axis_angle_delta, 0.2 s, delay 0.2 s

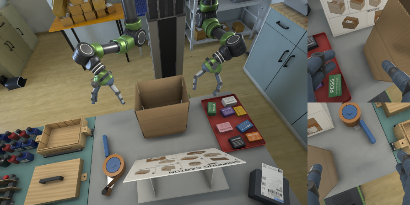R 427 -397 1039, 40 -12 -91, -28 -96 0, 126, tips 0 -75 146, 12 74 146, -12 74 146. L 450 81 1016, 55 -39 -74, -50 -86 8, 82, tips 0 50 146, 12 -49 147, -12 -49 147. Base. Camera 931 -185 1611, -61 1 -79, 15 98 -11

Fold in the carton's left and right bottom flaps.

right position: -0.1 0.1 0.0; thumb: 0.0 0.0 0.0; index: 0.0 0.0 0.0; middle: 0.0 0.0 0.0
left position: 1.1 -1.4 2.3; rotation: -0.34 0.72 0.60 26.4; gripper: 8.2; thumb: 0.0 0.0 0.0; index: 0.0 0.0 0.0; middle: 0.0 0.0 0.0
base: 0.0 0.0 0.0
